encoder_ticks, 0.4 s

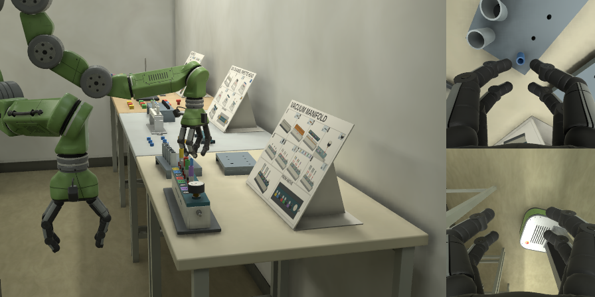R joints 43 -22 66 54 138 121 -100, 367 -462 934, 0 0 -100, -96 -27 0, 68, tips 18 -42 146, 18 42 146, -18 42 146, -18 -42 147. L joints 12 11 34 54 138 123 -3, 552 297 931, 0 0 -100, 62 79 -1, 23, tips 19 19 147, 18 -19 146, -18 -19 146, -18 19 146. Torso joints 845. Base. Camera 680 -1531 1384, -2 97 -23, 100 2 0
2534,1801,2796,2662,3621,3427,911,68,18,-42,146,18,42,146,-18,42,146,-18,-42,147,2185,2169,2433,2668,3614,3447,2017,23,19,19,147,18,-19,146,-18,-19,146,-18,19,146,845,0,0,2048

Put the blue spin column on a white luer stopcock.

2534,1801,2796,2662,3621,3427,911,68,18,-42,146,18,42,146,-18,42,146,-18,-42,147,2184,2171,2431,2667,3616,3445,2021,23,19,19,147,18,-20,146,-18,-18,147,-18,18,147,845,0,0,2048
